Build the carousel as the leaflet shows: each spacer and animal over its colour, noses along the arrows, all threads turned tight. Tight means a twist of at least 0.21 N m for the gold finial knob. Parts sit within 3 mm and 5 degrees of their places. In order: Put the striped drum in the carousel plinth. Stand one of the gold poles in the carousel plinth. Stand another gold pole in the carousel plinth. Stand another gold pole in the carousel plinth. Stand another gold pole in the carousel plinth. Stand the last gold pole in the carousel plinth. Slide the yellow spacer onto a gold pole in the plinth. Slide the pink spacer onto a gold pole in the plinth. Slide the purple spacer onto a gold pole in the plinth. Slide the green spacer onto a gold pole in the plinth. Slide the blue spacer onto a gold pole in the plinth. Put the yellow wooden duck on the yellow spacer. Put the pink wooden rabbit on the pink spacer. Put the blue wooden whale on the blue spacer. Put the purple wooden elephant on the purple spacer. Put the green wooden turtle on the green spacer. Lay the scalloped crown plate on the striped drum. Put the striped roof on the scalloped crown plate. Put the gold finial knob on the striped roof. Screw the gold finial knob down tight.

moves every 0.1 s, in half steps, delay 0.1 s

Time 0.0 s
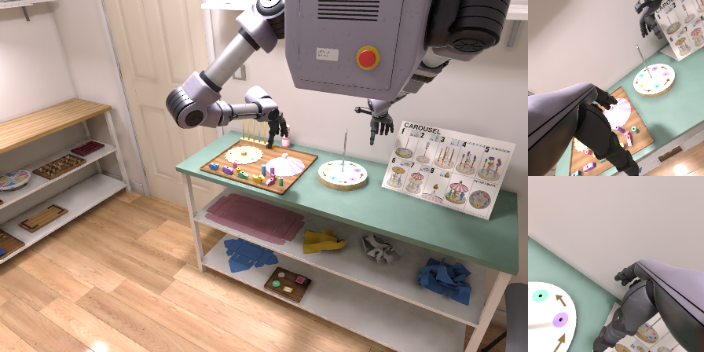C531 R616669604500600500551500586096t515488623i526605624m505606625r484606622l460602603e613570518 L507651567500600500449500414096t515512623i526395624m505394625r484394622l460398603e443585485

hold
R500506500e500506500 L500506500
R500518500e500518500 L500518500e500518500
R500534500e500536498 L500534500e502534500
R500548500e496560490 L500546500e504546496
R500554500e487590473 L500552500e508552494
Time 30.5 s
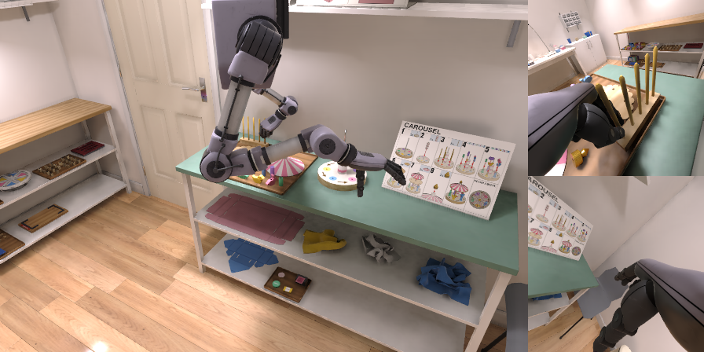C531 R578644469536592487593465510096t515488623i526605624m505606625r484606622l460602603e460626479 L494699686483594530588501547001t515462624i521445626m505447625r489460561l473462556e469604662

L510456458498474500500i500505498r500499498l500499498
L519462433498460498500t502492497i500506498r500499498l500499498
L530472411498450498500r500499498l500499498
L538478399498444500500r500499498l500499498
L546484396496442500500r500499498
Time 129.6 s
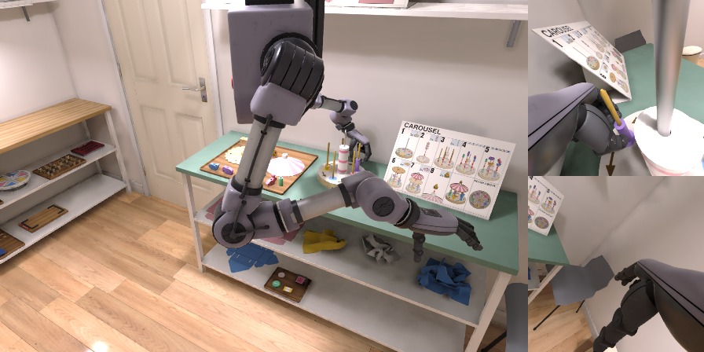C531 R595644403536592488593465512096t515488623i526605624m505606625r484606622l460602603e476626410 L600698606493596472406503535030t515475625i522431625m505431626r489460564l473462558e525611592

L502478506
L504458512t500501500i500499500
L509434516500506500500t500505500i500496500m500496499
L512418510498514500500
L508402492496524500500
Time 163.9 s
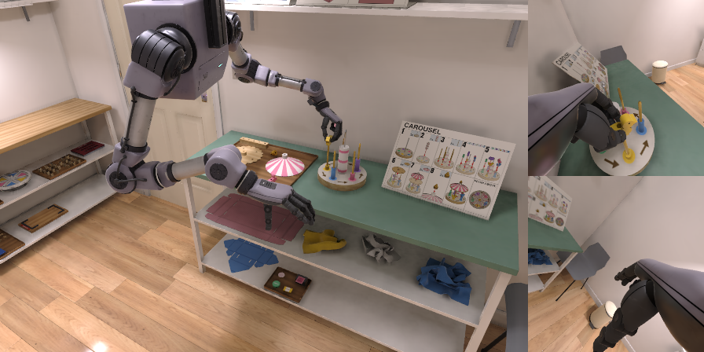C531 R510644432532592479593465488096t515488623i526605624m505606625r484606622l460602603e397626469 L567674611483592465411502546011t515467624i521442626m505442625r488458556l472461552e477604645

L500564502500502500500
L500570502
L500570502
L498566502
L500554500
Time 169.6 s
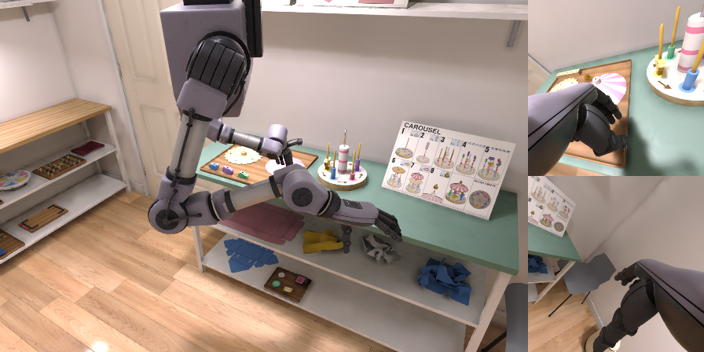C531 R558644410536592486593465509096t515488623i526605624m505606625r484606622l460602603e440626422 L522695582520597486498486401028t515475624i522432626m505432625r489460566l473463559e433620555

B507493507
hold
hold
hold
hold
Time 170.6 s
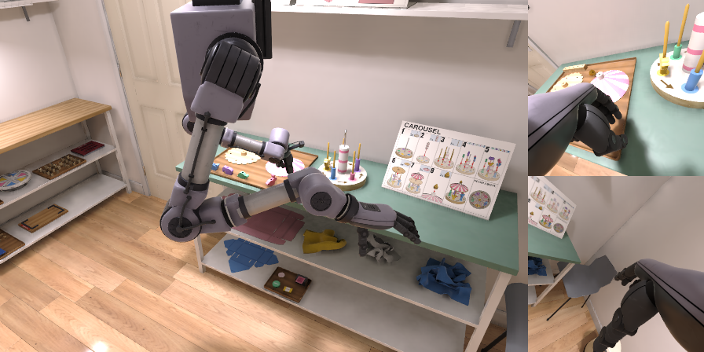C531 R565644409536592488593465512096t515488623i526605624m505606625r484606622l460602603e446626417 L520697580523597490508488401028t515475624i522432626m505432625r489460566l473463559e435620548

L435512521512454490500
L429512525514450491500
L433512525514452493500
L443514522512458494500
L457516516510466496500
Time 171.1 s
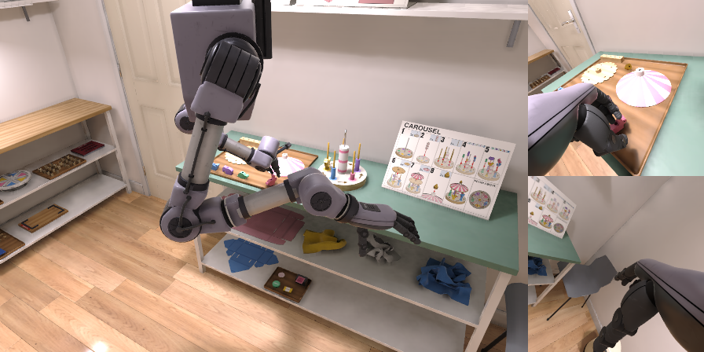C531 R565644409536592488593465512096t515488623i526605624m505606625r484606622l460602603e446626417 L503700587531594512547496412028t515475624i522432626m505432625r489460566l473463559e430616546

L473514513508476498500
L488508508504488500500
L496502504502496500500
hold
hold
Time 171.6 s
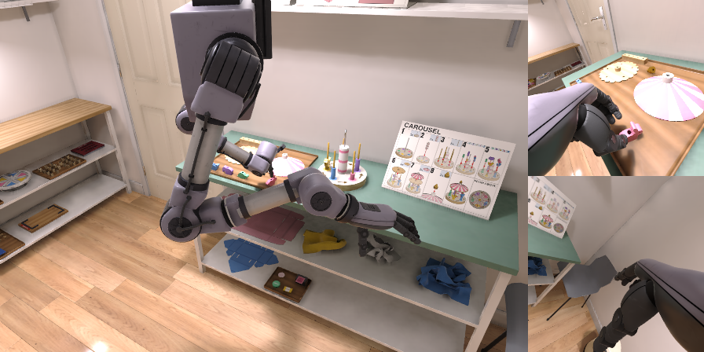C531 R565644409536592488593465512096t515488623i526605624m505606625r484606622l460602603e446626417 L496703590529593524563500422028t515475624i522432626m505432625r489460566l473463559e431617546

L506516502
L510534506
L512540508
L510538508498502502500
L508530506
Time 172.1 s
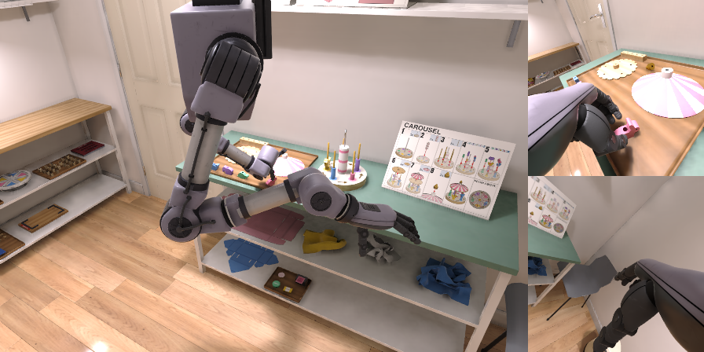C531 R565644409536592488593465512096t515488623i526605624m505606625r484606622l460602603e446626417 L498708591529593524563500422028t515475624i522432626m505432625r489460566l473463559e434620547

L506522504500500500500t500499500i500503500m500502500
L504512502t500495500i499506500m500505500
Lm500505500
Lt500496500i499506500m500505500
L498500500t500496500i499506500m500505500
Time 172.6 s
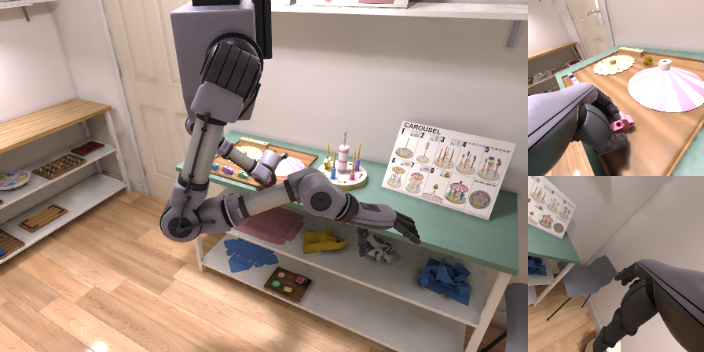C531 R565644409536592488593465512096t515488623i526605624m505606625r484606622l460602603e446626417 L499713592529593523562500422020t515471624i522436626m505436625r489460566l473463559e438622548

Li499506500m500505500
Lt500496500i499507499m500505500
Lt500497499i500504499m500502499
Lt501488496i500506497m500504497r500500498l500500499
Lt502480493i499509496m500507496r500500497l500500497
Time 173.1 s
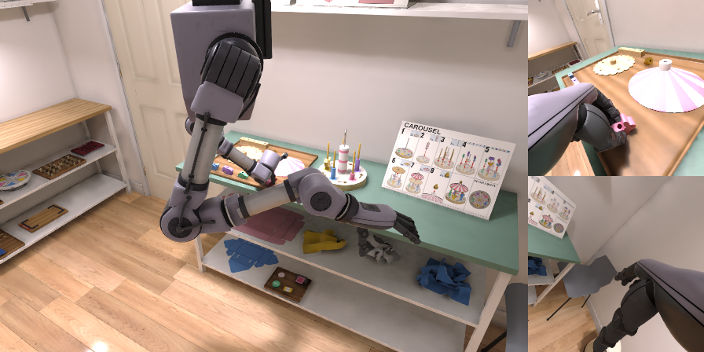C531 R565644409536592488593465512096t515488623i526605624m505606625r484606622l460602603e446626417 L499713592529593523562500422013t515470625i521442626m505441626r489460566l473463559e438622548

L500498500t502478492i499511496m500509496
L504482498i499512496r500500497
L508464496r500500497l500500498
L524452489l500500498
L547444486t503480493r500500497l500500498
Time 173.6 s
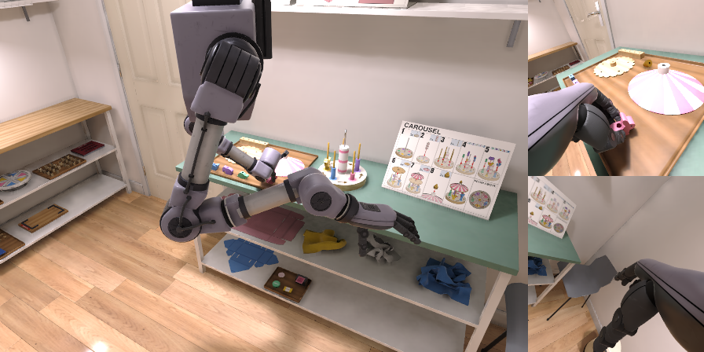C531 R565644409536592488593465512096t515488623i526605624m505606625r484606622l460602603e446626417 L500709592529593523562500422011t514467624i521442626m505441625r489460562l473463556e436621548

L571436489l500499498
L586430495
L594432504500502500500r500499497l500499498
L598438512500506500500
L601442520500508500500
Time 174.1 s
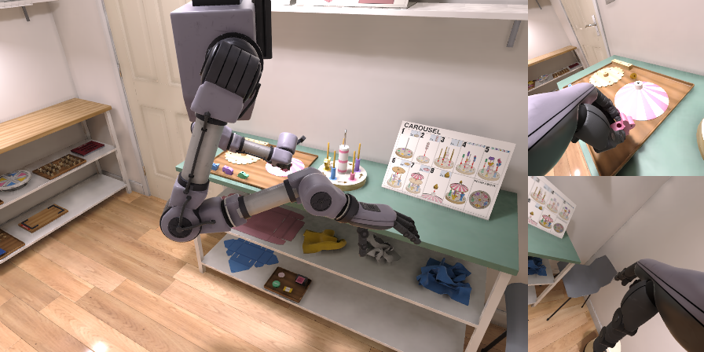C531 R565644409536592488593465512096t515488623i526605624m505606625r484606622l460602603e446626417 L519692590529593522562500421011t515467624i521442626m505441625r488459558l473462553e444625546

L603444522500508500500r500499499l500499499
L607446522502508500500
L607448518502508500500
L606452512500508500500
L606454504500508500500
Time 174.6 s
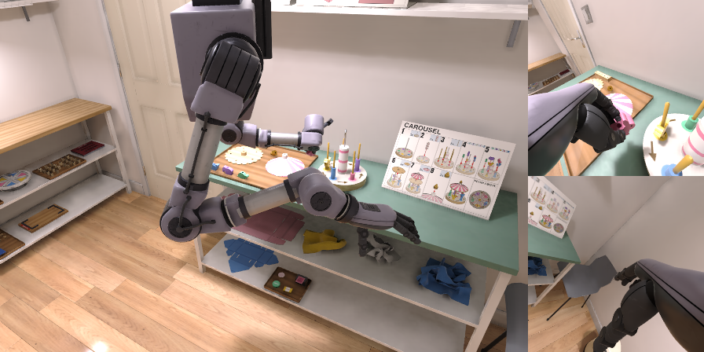C531 R565644409536592488593465512096t515488623i526605624m505606625r484606622l460602603e446626417 L548677596531593521556500417011t515467624i521442626m505441625r488458556l472460552e466632553

L610456490500510498500
L605462476500510498500
L593476468500508500500
L581488467500506500500
L559506470500506500500
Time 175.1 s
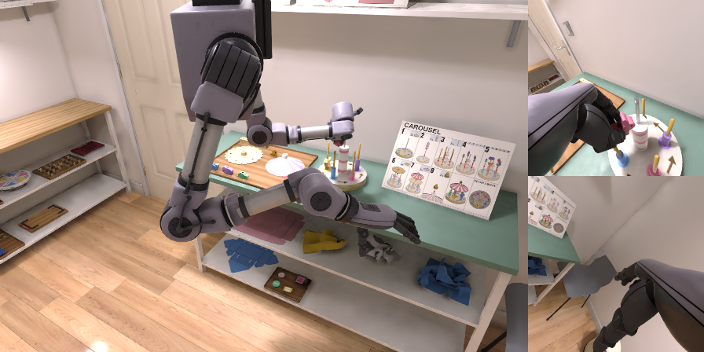C531 R565644409536592488593465512096t515488623i526605624m505606625r484606622l460602603e446626417 L576667592532593518549500413011t515467624i521442626m505441625r488458556l472460551e493633549

L535520479
L516516489500502498500
hold
hold
L498502500
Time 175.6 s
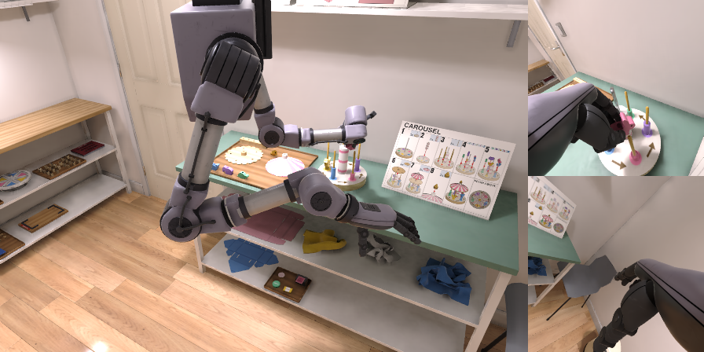C531 R565644409536592488593465512096t515488623i526605624m505606625r484606622l460602603e446626417 L585669587533593517546500411011t515467624i521442626m505441625r488458556l472460551e501632544

L502502500
L514502497502496500500
L524502495504492500500
L518508495
L506514498
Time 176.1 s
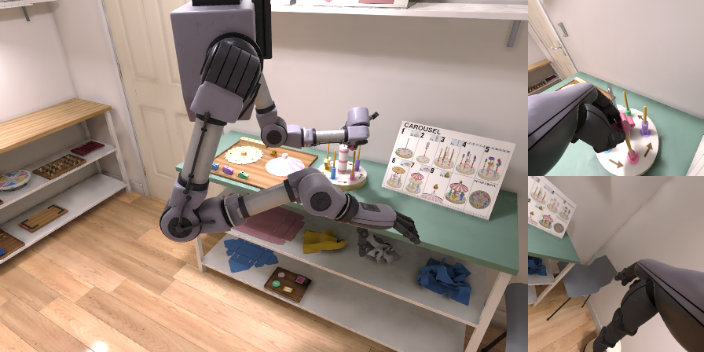C531 R565644409536592488593465512096t515488623i526605624m505606625r484606622l460602603e446626417 L588669587533593519549501413011t515467624i521442626m505441625r488458556l472460551e504631543

L500514500
L500510500
L500508500
L498510502
hold
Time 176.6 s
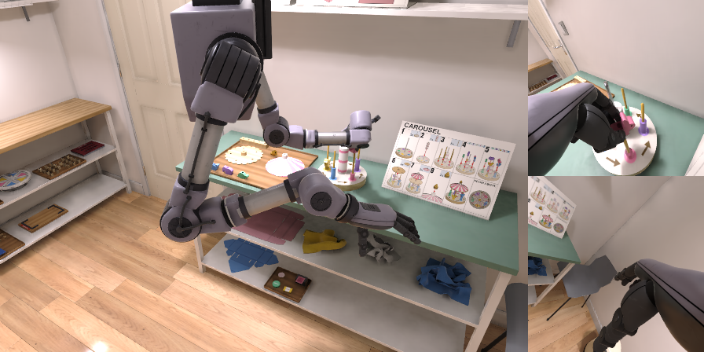C531 R565644409536592488593465512096t515488623i526605624m505606625r484606622l460602603e446626417 L589672587532593520549501413011t515467624i521442626m505441625r488458556l472460551e505631542

hold
hold
L502522498
L502546498
L500566498
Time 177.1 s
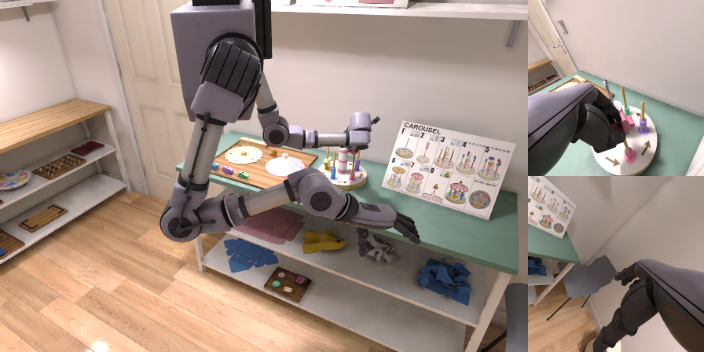C531 R565644409536592488593465512096t515488623i526605624m505606625r484606622l460602603e446626417 L589675587532593520549501413011t515467624i521442626m505441625r488458556l472460551e505631542

L500576498
L500576498
L500570498
L500550498
L500534498t503485495i499510496m500507497r500499500l500499499
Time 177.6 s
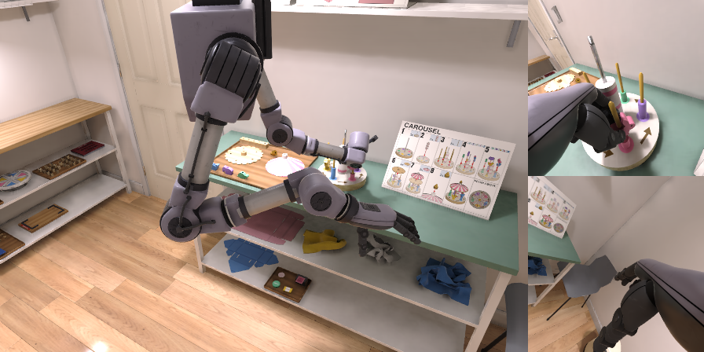C531 R565644409536592488593465512096t515488623i526605624m505606625r484606622l460602603e446626417 L589694586532593520549502413011t515467624i521442626m505441625r488458556l472460551e509630542

L500516500t501495499i500503499m500502499l500499500
L500504500t500501500i500499500m500499500r500501500l500501500
Lr500501500l500501501
Li500499500m500499500
Lt500501500i500499500m500499500
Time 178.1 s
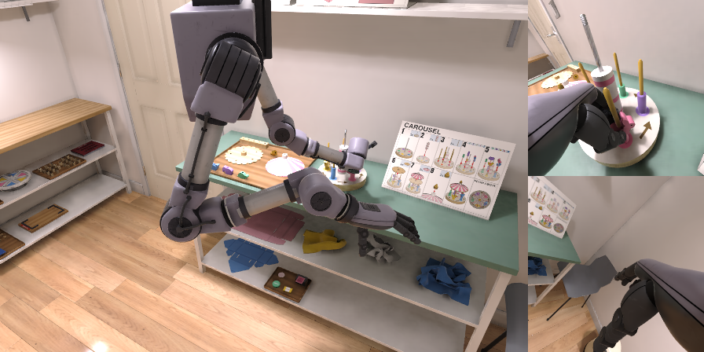C531 R565644409536592488593465512096t515488623i526605624m505606625r484606622l460602603e446626417 L589699586532593520549501413014t515469624i522440626m505440625r488458556l472461551e510629542

Lt500503500i500497500m500497500
Lt500506500i501493500m500494500r500501503l500501502
Lt500505500r500501505l500501504
Lt500502500r500501505l500501505
Lt500499500r500501506l500501505
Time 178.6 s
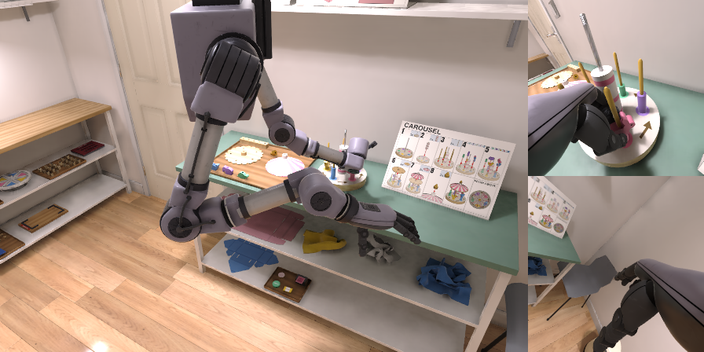C531 R565644409536592488593465512096t515488623i526605624m505606625r484606622l460602603e446626417 L589699586532593520549501413025t515474624i522434626m505435625r488459559l473462554e510629542

Lr500501505
Ll500500502
Lr500500502l500500501
Ll500500501
L500496500i500500499
L492478496502500500500
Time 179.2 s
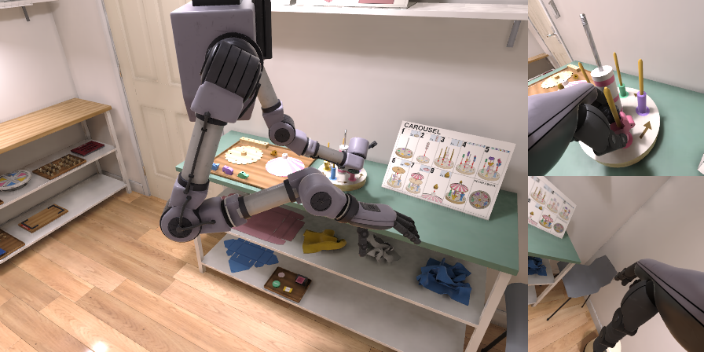C531 R565644409536592488593465512096t515488623i526605624m505606625r484606622l460602603e446626417 L589699586532593520549501413025t515473624i522433626m505433625r489460566l473462559e510629542

L484460489500500500500t500502500i500499499m500498500
L481448483490506504500i500499500
L481442477482512509500t500501500
L481446469469522513500
L482456461459530512500
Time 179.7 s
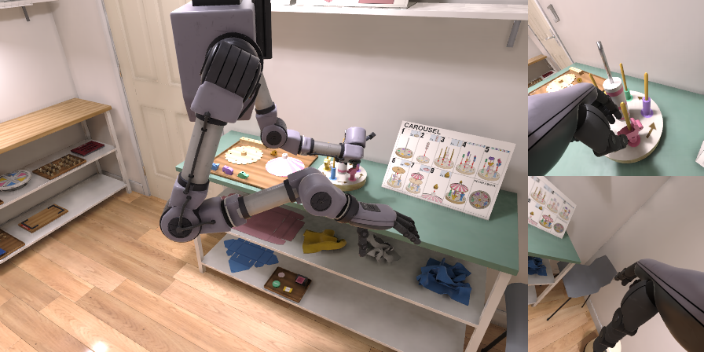C531 R565644409536592488593465512096t515488623i526605624m505606625r484606622l460602603e446626416 L585688583530594512545497411028t515475624i522432625m505432625r489460566l473462559e502632541

L480462455457536512500
L482464451458540510500
L482464449460542506500
L480462447462544504500
L478462449462546502500
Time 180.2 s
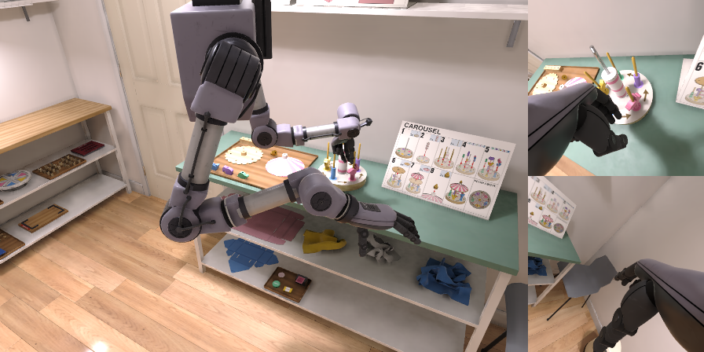C531 R565644409536592488593465512096t515488623i526605624m505606625r484606622l460602603e446626416 L580677568518593468516465408028t515475624i522432625m505432625r489460566l473462559e494633546

L476462449464548501500
L472464455468550497500
L466466457470550495500
L461468462472552493500
L457470466472552491500
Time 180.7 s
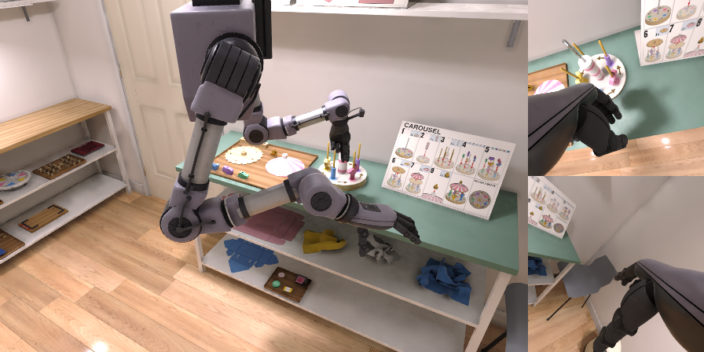C531 R565644409536592488593465512096t515488623i526605624m505606625r484606622l460602603e446626416 L571666554498578438476439424028t515475624i522432625m505432625r489460566l473462559e486633554

L451476472474554489500
L447482480478554489500
L441488486483554487500
L436494493485556485500
L430502501485554485500
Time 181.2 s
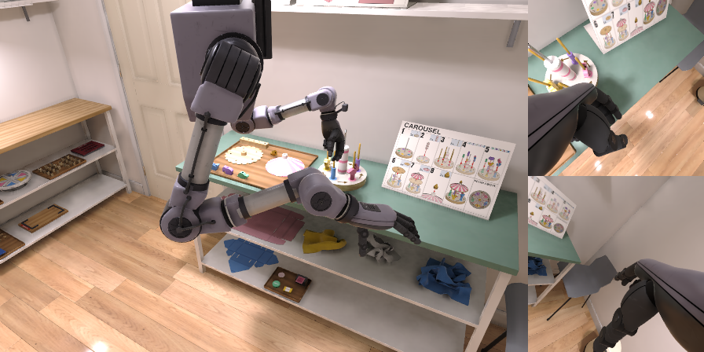C531 R565644409536592488593465512096t515488623i526605624m505606625r484606622l460602603e446626416 L555660546469567432436433463028t515475624i522432625m505432625r489460566l473462559e471626576

L426508509487554485500
L421514517489556484500
L417520523491556484500
L413526530493554484500
L410530536493554484500
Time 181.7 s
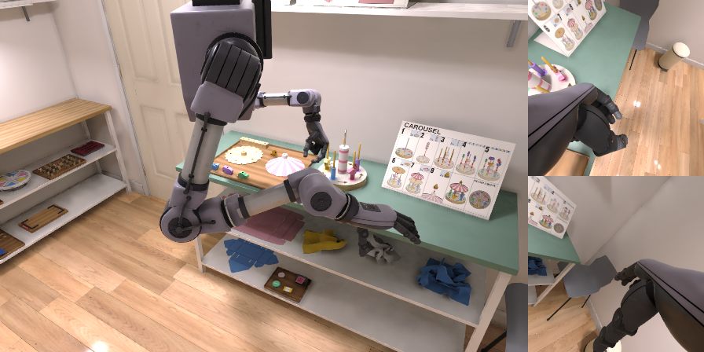C531 R565644409536592488593465512096t515488623i526605624m505606625r484606622l460602603e446626416 L535662550449567446419441503028t515475624i522432625m505432625r489460566l473462559e459611595

L408534544493556484500
L406538548495554486500
L406540554495554486500
L404540558495554486500
L405538562495554486500
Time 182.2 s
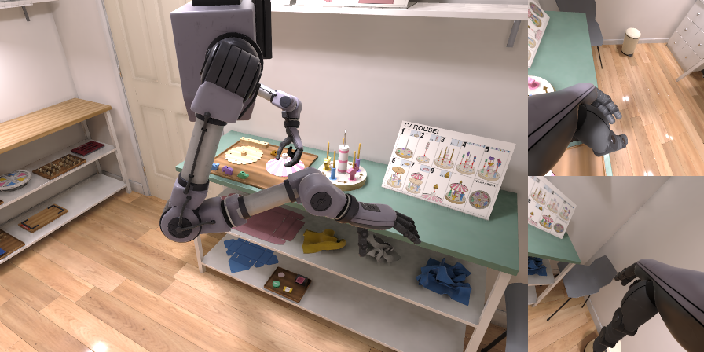C531 R565644409536592488593465512096t515488623i526605624m505606625r484606622l460602603e446626416 L509672562438573472425454548028t515475624i522432625m505432625r489460566l473462559e454587613

L405538564494554488500
L407538568492554488500
L407538570492552488500
L409536574492554490500
L411534574490554492500
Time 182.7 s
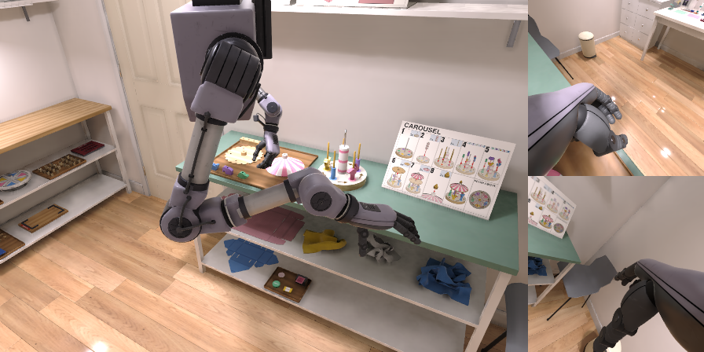C531 R565644409536592488593465512096t515488623i526605624m505606625r484606622l460602603e446626416 L483683581440580499453466582028t515475624i522432625m505432625r489460566l473462559e454574619

L413530575488554492500
L411530580488554492500
L415528583486556493500
L417528583484556493500
L421526581482554493500
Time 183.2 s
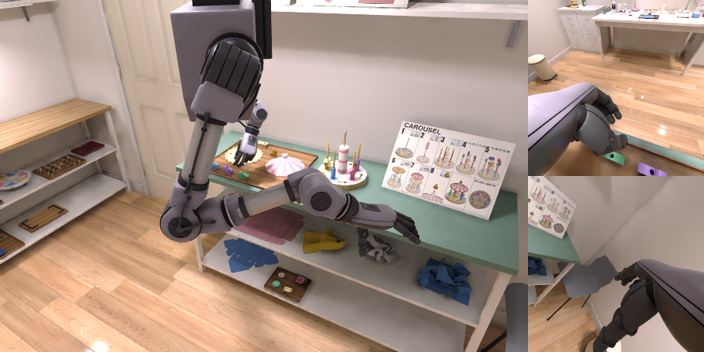C531 R565644409536592488593465512096t515488623i526605624m505606625r484606622l460602603e446626416 L459692603452586517497479598028t515475624i522432625m505432625r489460566l473462559e448575616

L423526583480556495500
L433526575480552497500
L443526564482544497500
L458524550486536499500
L473518535490526500500
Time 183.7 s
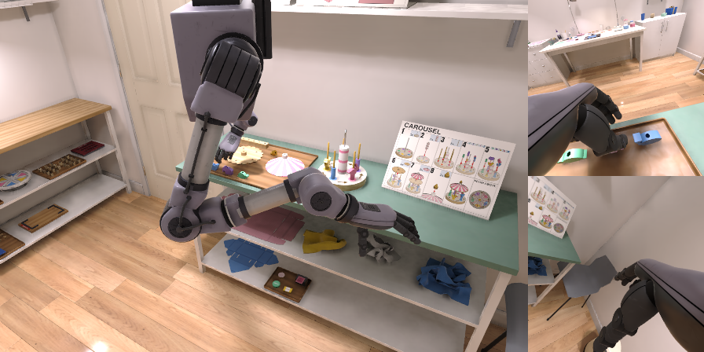C531 R565644409536592488593465512096t515488623i526605624m505606625r484606622l460602603e446626417 L440699624466592520542496591028t515475624i522432625m505432625r489460566l473462559e443584610

L487512519494514500500
hold
hold
L500500498
L498502500
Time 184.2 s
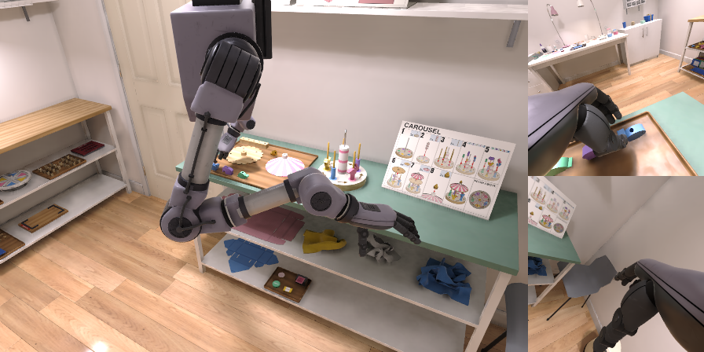C531 R565644409536592488593465512096t515488623i526605624m505606625r484606622l460602603e446626417 L436702629468593519552500585028t515475624i522432625m505432625r489460566l473462559e443589607

L494516500502500500500
L490530502
L488538504
L490536506
L492530506
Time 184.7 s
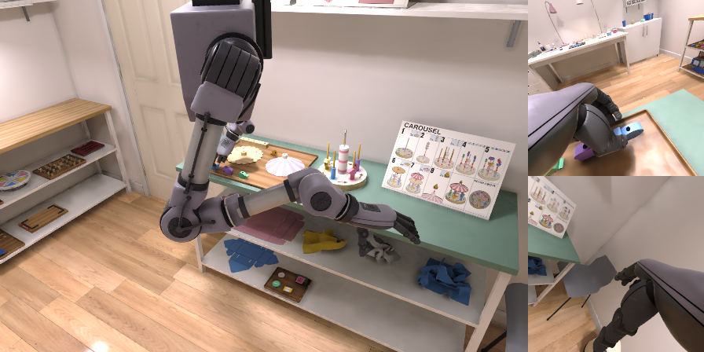C531 R565644409536592488593465512096t515488623i526605624m505606625r484606622l460602603e446626417 L434707629468593520552500585028t515475624i522432625m505432625r489460566l473462559e444596602

L492524506
hold
L498504500
L500500500
Lt500499500i500501500m500502500
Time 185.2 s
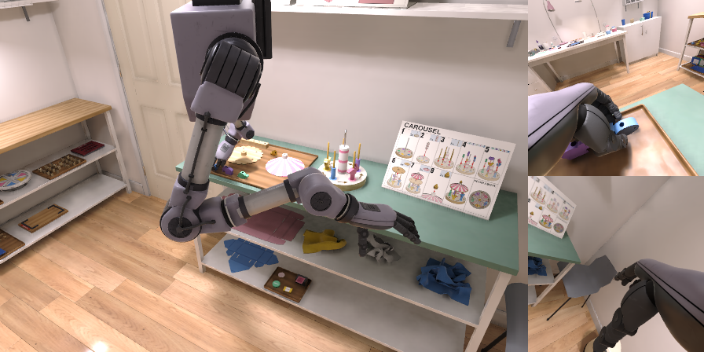C531 R565644409536592488593465512096t515488623i526605624m505606625r484606622l460602603e446626417 L432712630468593520552500585028t515475624i522432625m505432625r489460566l473462559e447602598

Lt500496500i500504500m500505500
hold
Lt500496500i500504500m500505500
Lt500496500i500504500m500505500
Li500504500m500505500
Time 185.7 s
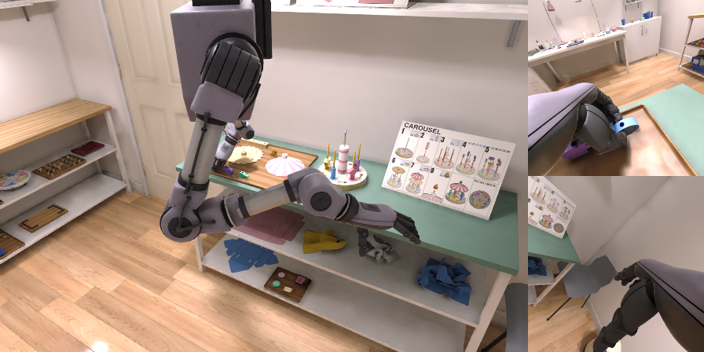C531 R565644409536592488593465512096t515488623i526605624m505606625r484606622l460602603e446626417 L432712630468593520552500585019t515470624i522436625m505437625r489460566l473462559e447602598

Lt500497500i500504500m500505500
Lt500501500i500504500m500501500
Li500505500
Lt501492498i500503499m500504498l500500499
Lt502483495i500505498m500508497r500500497l500500497
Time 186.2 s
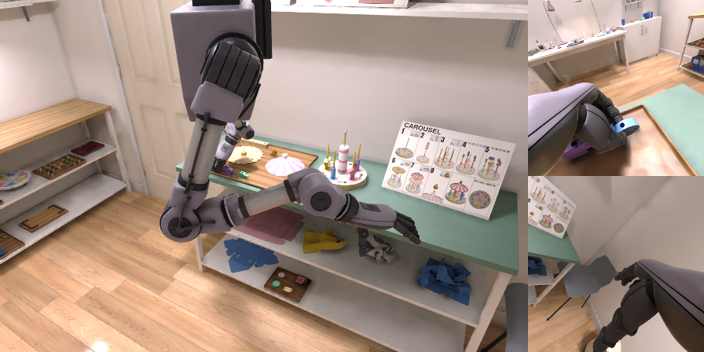C531 R565644409536592488593465512096t515488623i526605624m505606625r484606622l460602603e446626417 L432712630468593520552500585014t515470624i521441626m505441626r489460566l473462559e447602599

Lt502477492i499507496m500510495
Li499509496r500500497
Li499510496m500511495r500500497l500500498
Lr500500497l500500498
Lt502481493l500500498
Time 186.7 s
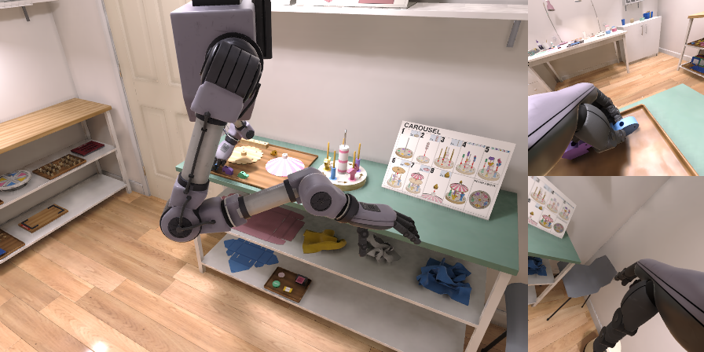C531 R565644409536592488593465512096t515488623i526605624m505606625r484606622l460602603e446626417 L432712630468593520552500585011t515467624i522440625m505442625r489460562l473462556e447602599

Lr500499497l500500498
L500498500
L496484500502498502500r500499497l500499498
L490468502504496506500
L474460503511492516500
L460462502521488527500r500499499l500499499
